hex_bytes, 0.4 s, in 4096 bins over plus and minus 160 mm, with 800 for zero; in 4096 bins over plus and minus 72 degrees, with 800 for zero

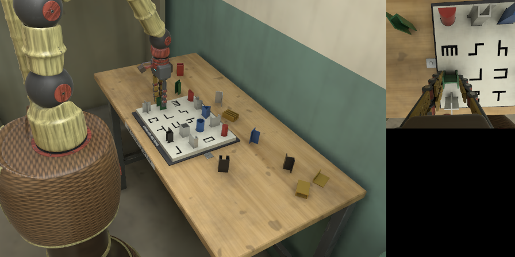R -99 811 1248, 1 100 1, 49 1 -87, 35. Base. Camera 876, 3 61 79, 100 -4 0

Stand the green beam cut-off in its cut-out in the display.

7FF8018077FF7F57FFA8A800800800
